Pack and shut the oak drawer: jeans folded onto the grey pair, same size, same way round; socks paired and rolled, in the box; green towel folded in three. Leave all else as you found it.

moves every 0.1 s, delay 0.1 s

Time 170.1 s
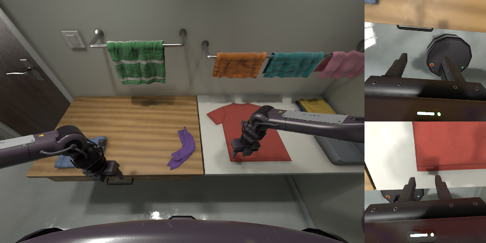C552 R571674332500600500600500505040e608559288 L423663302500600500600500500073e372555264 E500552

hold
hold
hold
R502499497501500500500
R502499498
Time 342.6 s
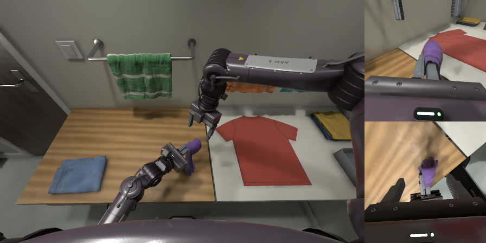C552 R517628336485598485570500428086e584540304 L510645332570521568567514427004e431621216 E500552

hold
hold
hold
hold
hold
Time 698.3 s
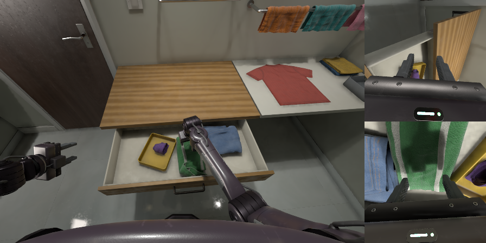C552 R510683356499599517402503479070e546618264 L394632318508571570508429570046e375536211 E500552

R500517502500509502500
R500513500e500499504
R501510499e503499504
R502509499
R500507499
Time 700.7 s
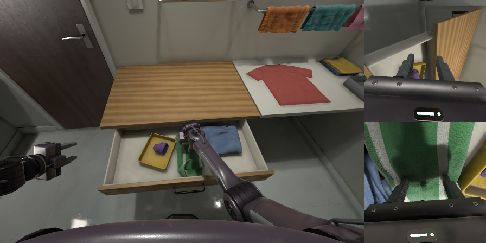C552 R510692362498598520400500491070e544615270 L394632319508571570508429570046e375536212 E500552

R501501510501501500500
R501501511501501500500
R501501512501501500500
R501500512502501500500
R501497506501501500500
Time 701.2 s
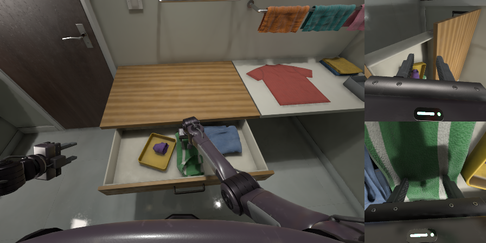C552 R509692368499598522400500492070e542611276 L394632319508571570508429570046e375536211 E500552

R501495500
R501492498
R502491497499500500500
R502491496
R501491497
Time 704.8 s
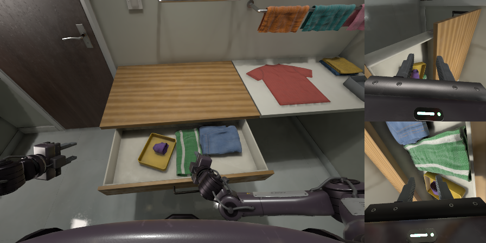C552 R515662324485565575474570434042e603599266 L394632319508571570508429570046e374536211 E500552

hold
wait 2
R502500484503495499500
R503500469506490497500
R505499464507488496500e506498494
R504499465507488497500e506498493
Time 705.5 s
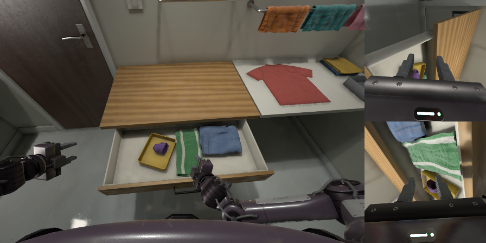C552 R516662315479561576482574435042e605599264 L394632319508571570508429570046e374536211 E500552

R503500468507488497500e506498491
R503500470507488497497e507498490
R503500474507488497500
R503500476506489497500e509497488
R501501480504492499500e508498485
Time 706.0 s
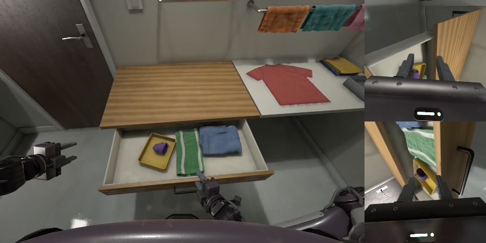C552 R517662299465553577501583444041e609597259 L394632319508571570508429570046e374536212 E500552

R501504483502496501500
R500508484500497502500
R499511484500497502500
R499514486500498502500
R498516487500498502500
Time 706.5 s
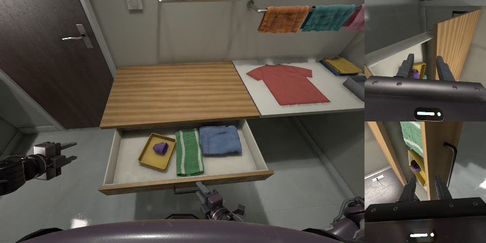C552 R517667290458551575504584446039e610599254 L394632319508571570508429570046e374536212 E500552

R497519488500497502500
R497520489499497502500
R496521491499497502500
R496520493500497501500
R498512496
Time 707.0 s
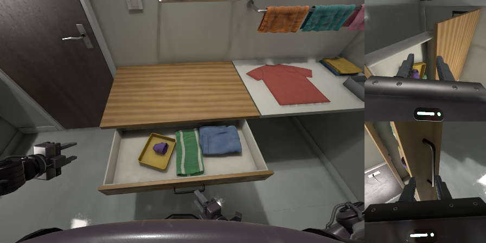C552 R515677285453550573504584446039e606603253 L394632319508571570508429570046e374536212 E500552

hold
R501500499
hold
R500501500500500501497
R497505506
R493509512500500500500
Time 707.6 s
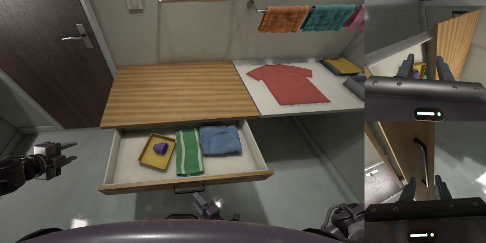C552 R514680285452549572504584446039e605604253 L394632319508571570508429570046e374536212 E500552

R491510513500500500497e490506509
R492509512500500500494
R494508510
R496507508500500500496
R496505506
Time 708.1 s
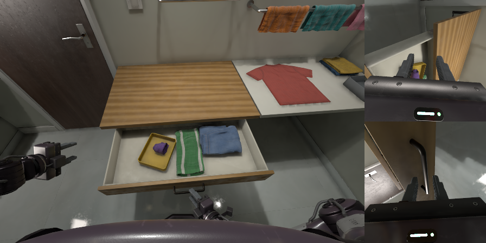C552 R510685292452549572504584446026e600606256 L394632319508571570508429570046e374536212 E500552

R496504506500500500496
R497503505
R498503504500500500497
R498502503
R499501502
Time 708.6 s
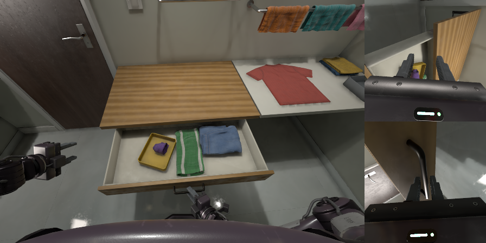C552 R508687295452549572504584446019e598608257 L394632319508571570508429570046e374536212 E500552

hold
hold
R501499499500500500481
hold
hold
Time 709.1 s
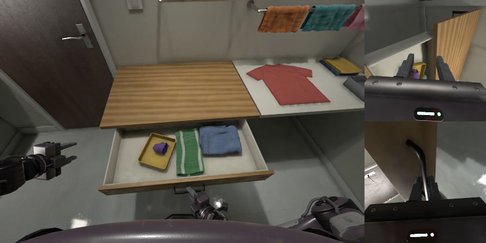C552 R507687295452550572505584446010e598608258 L394632319508571570508429570046e374536212 E500552

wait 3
R500499501
R500499502
R500499504
R500499507
R500499512
R499499516
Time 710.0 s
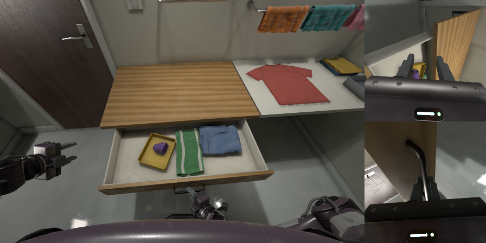C552 R507687296452550572505583445010e598607259 L394632319508571570508429570046e374536212 E500552

R499499522
R498499526
R498499529
R498499529e496497512
R498499530
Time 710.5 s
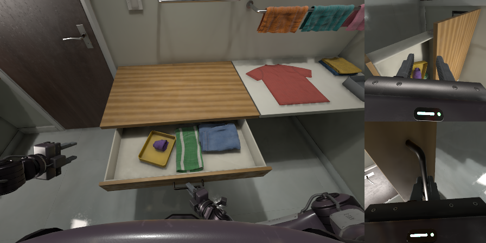C552 R507687302451550571505583445010e598606262 L394632319508570570508429570046e374536213 E500552

R498499531
R498499533
R498499534
R498499534
R498499535
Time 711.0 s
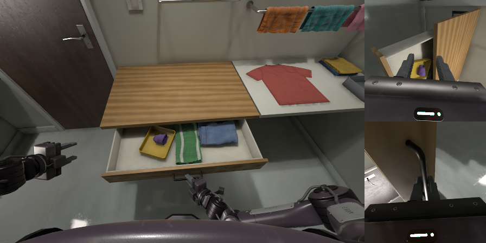C552 R506687313451550571505583445010e597605266 L394632319508570570508429570046e374536213 E500552

R497499536
R497499537e492498514
R497499536e491498514
R498499536e491498513
R498499537
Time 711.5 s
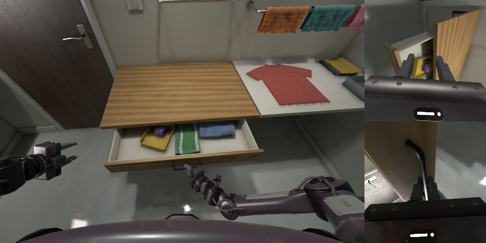C552 R504687326451550571505583445010e595603271 L394632319508570570508429570046e374536213 E500552

R497499538
R497499537
R498499536
R498499536
R498499537
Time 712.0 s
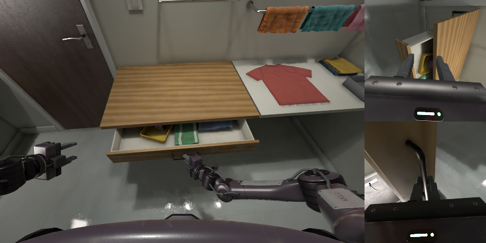C552 R503687342451550571505583445010e591603276 L394632319508570570508429570046e374536213 E500552

R498499536
R498499535
R498499534
R498499534
R498499532e484499512
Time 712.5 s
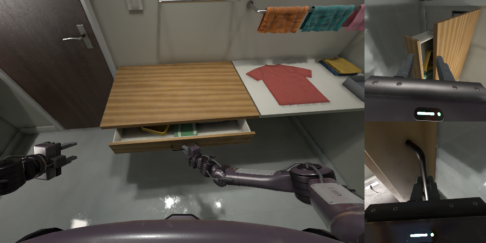C552 R502687354451550571505583445010e586603280 L394632319508571570508429570046e374536213 E500552

R498499531
R498499531
R498499530
R499499527
R499499526
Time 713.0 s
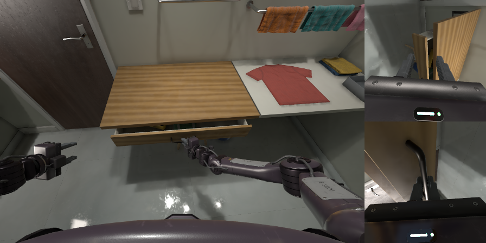C552 R501687365450550571505583445010e581602284 L394632319508571570508429570046e374536213 E500552

R499499525
R499499524
R499499521
R499499519
R499499517
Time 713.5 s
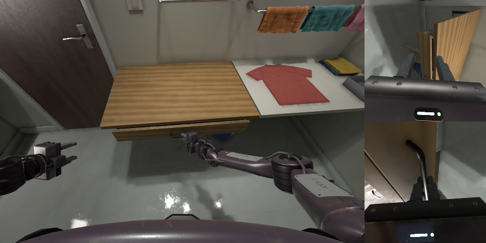C552 R500687373451550571505584445010e576602286 L394632319508571570508429570046e374536213 E500552

R500499516
R500499514
R500499512
hold
hold
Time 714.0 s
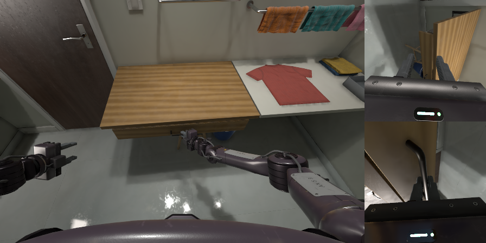C552 R500687376451550571505584445010e574602287 L394632319508571570508429570046e374536213 E500552

R500499512
R500499515
R499499517
R499499516
R500499515
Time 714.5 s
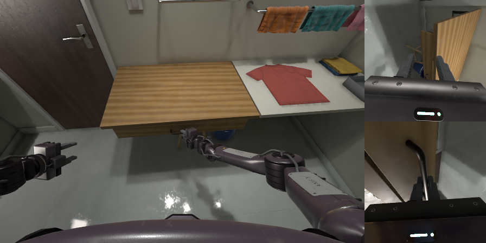C552 R500687379451550571505584445010e571602288 L394632319508571570508429570046e374536213 E500552

R500499514
R500499514
R500499513
R500499515
hold
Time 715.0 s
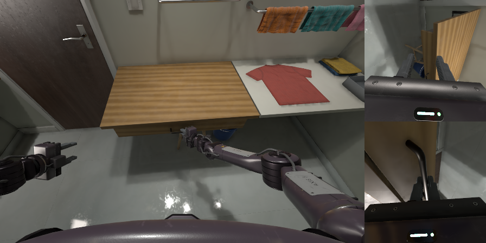C552 R500688381451550571505583445010e570602289 L394632319508570571508429570046e374536213 E500552

hold
R501499510
R501499504
R501499501
R501499499501501500510
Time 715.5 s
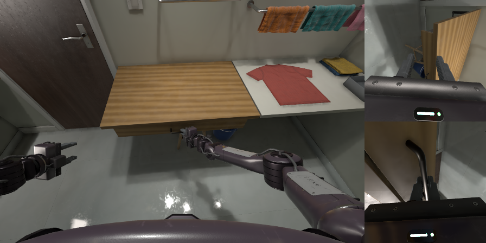C552 R500687379451550572505584445010e572602287 L394632319508571570508429570046e374536212 E500552

R501499499501501500503
R501499499501501500516
hold
R501499499500501500500
hold
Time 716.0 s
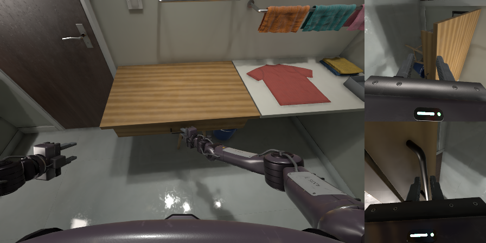C552 R500687379452549572505584446014e572602286 L394632318508571570508429570046e374536211 E500552

hold
hold
R501499498500500500505
R502497496
R505495493500500500505
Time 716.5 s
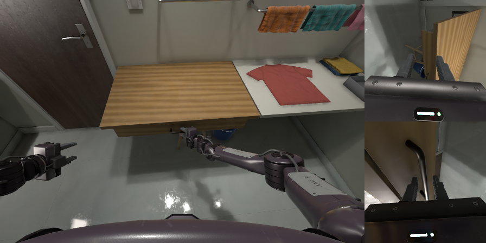C552 R501687378452550572505584445031e573602286 L394632318508571570508429570046e375536211 E500552

R508492490e515495500
R509491486500500500504e519493500
R510489484
R511488483500500500510 L501499499500500500509
R512487484501501500500
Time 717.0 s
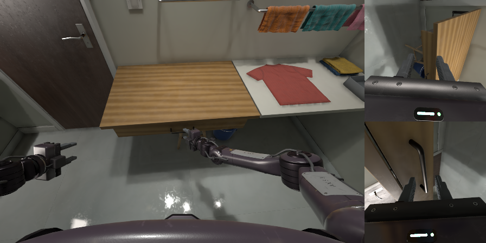C552 R505682371452550572505584445050e585598285 L394632318508571570508429570046e374536211 E500552

R512488484500503499510 L500499499500500500518
R512488483499504498500
R512486482500503497510 L501499499500500500527
R512485481500503497500
R513484480500504498510 L501499499500500500515
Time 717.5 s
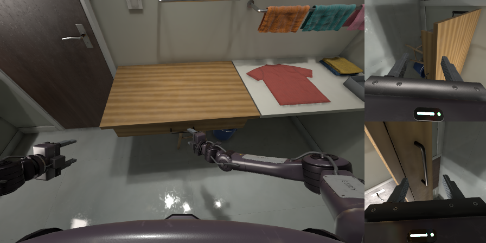C552 R512675361459552575505583445070e596594280 L394632318509571570508429570073e374536211 E500552

R514484479500503498500
R514484478500503498510 L501499499500500501510
R514482477500504498500e518489492
R515481476499504498510 L501499499500500500509
R516480476500503498500
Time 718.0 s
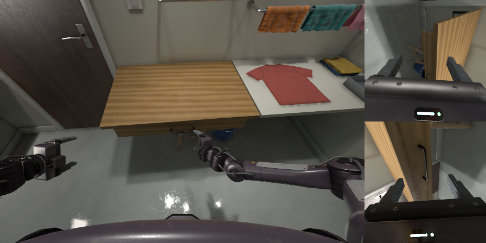C552 R519665349466555577504582443100e607589275 L394632318508571570509430570101e374536211 E500552

R516480475500503498510 L501499499501500500509
R516479473500504498500 L501499499
R515479474500503498500
R510487484500502498500
hold
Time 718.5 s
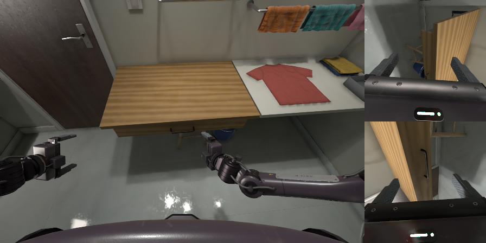C552 R526655337473556578505582443110e615583268 L394632319508570571509429570110e374536212 E500552

R500500499
hold
hold
R501499499
hold
hold
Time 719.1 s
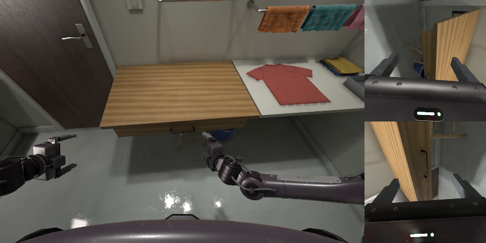C552 R526655337473556578505582443110e615583268 L394632319508570571509429570110e374536211 E500552

hold
hold
hold
hold
hold
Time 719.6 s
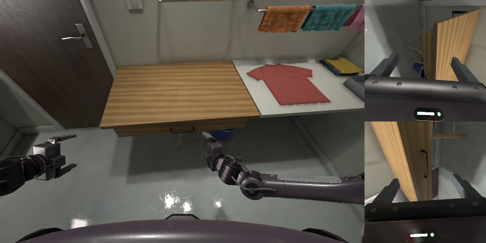C552 R526655337473556578505582443110e615583268 L394632319508570571509429570110e374536211 E500552

hold
hold
hold
hold
hold
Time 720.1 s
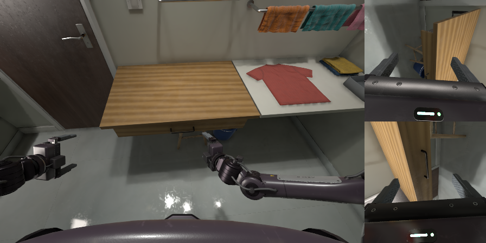C552 R526655337473556578505582443110e615583268 L394632319508570571509429570110e374536211 E500552

done
